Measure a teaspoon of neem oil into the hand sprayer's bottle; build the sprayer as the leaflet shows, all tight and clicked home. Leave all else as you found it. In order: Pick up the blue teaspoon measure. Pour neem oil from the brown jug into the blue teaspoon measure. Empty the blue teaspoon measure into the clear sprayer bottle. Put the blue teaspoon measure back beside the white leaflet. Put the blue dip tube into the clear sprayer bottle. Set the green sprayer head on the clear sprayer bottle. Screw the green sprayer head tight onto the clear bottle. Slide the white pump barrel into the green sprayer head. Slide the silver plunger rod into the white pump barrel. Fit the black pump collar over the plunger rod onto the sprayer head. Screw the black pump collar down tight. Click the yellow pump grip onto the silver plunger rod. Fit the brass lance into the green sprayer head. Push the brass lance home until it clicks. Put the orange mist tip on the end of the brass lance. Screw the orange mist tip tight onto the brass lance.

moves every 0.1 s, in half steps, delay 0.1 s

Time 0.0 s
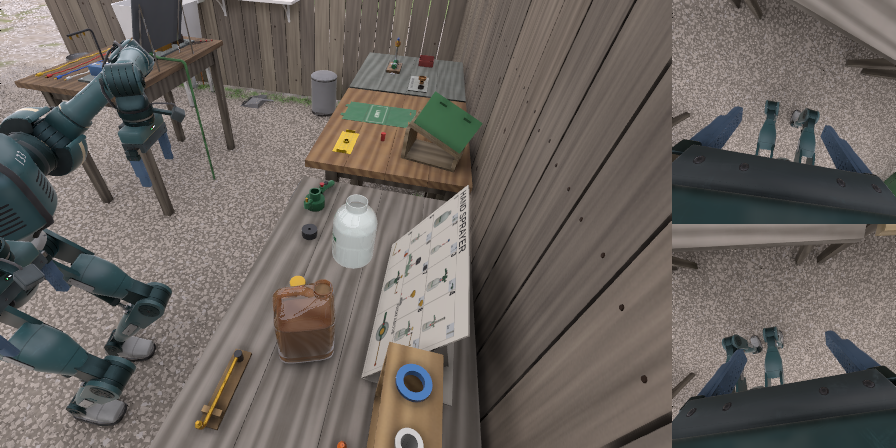C542 R379629325500600499495499400110e323587276 L393622424501600500494500400110e362579491

hold
R500494500 L500494500
R500480500e500482500 L500480500e500482500
R500462500e500464500 L500462500e500464500
R500452500e500454500 L500452500e500454500
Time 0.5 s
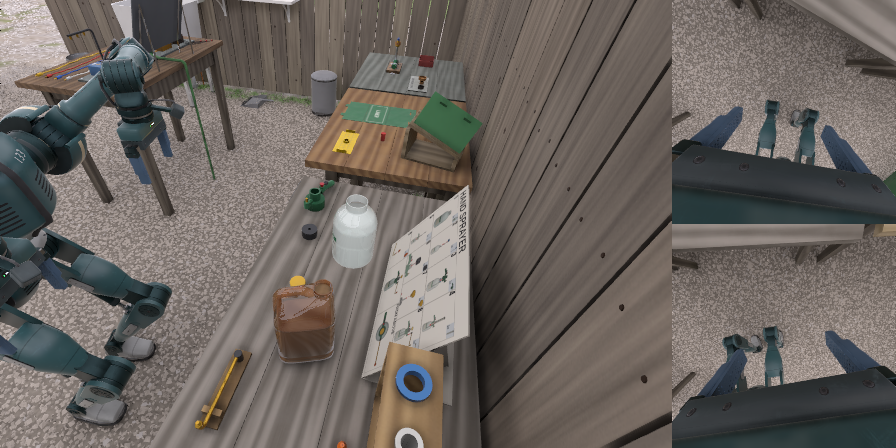C542 R379626325500600499495499400110e323586277 L393619424501600500494500400110e362578491

R500452500e500454500 L500452500e499454499
R500456500e500456500 L500456500e500456500
R500468500e501460499 L500468500e501462501
hold
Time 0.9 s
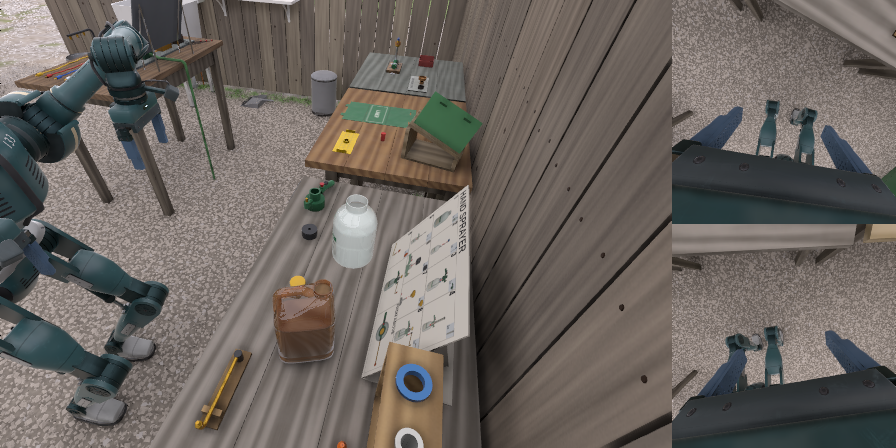C542 R379616325500600499496499400110e323576277 L393609424501600500494500400110e361568491

hold
hold
hold
hold
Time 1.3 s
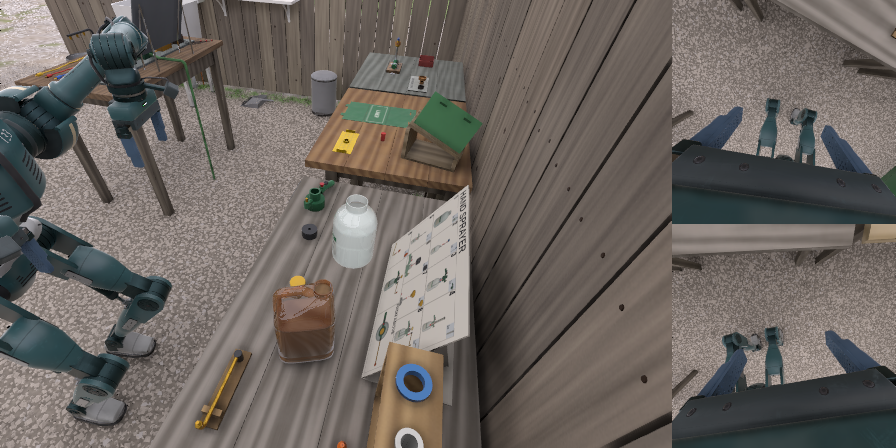C542 R379616325500600499495499400110e323573276 L393608424501600500494500400110e362566491

hold
B504503496
B512508490
B520513483
B528518477
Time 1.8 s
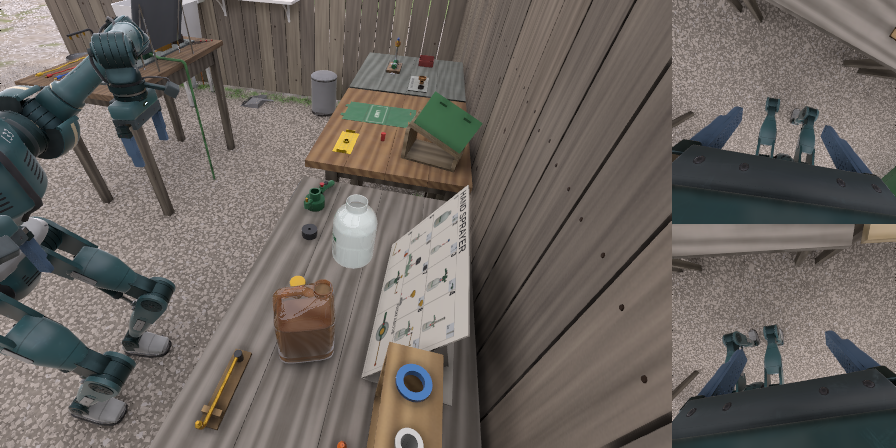C542 R379616325501600499494499400110e323573277 L395608424501600500493500400110e365565491

B534523471
B541527465
B546530461
B550532457
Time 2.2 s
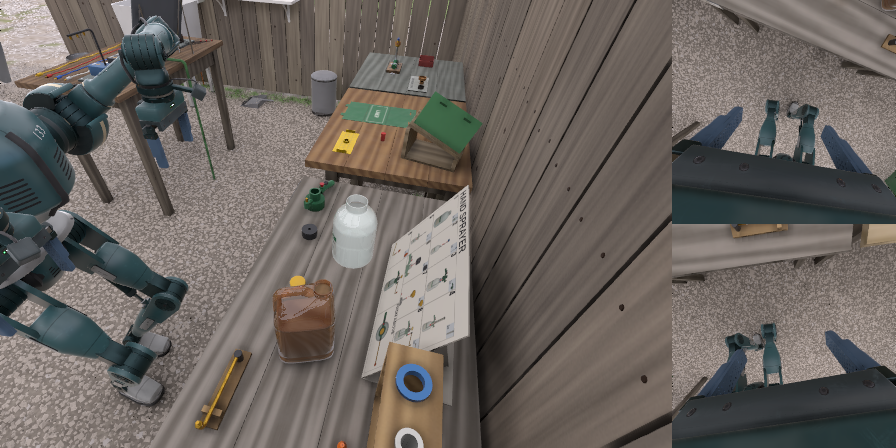C542 R387616327500600499486499401110e327573283 L411608424501600500485500401110e386565493

B553533455
B556535453
B557535452
L500500500 B557536452
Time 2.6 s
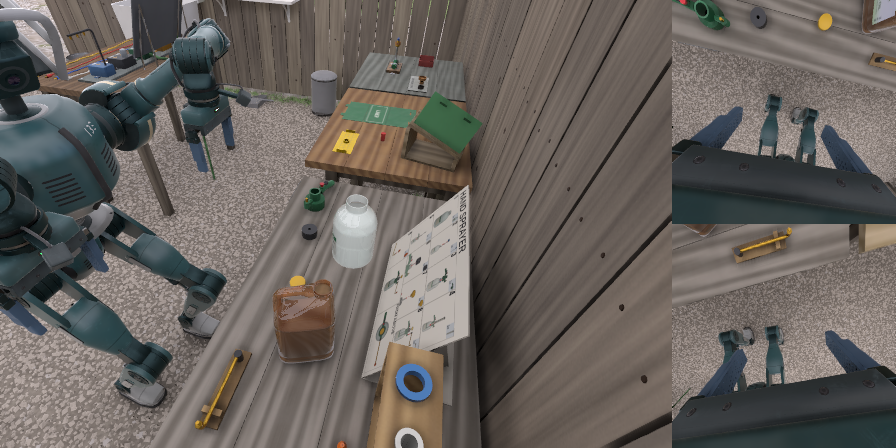C542 R400616327500600499474499404110e335573292 L436608420501600500472500404110e420565492

B554534454
B551533456
B547530459
B542527464
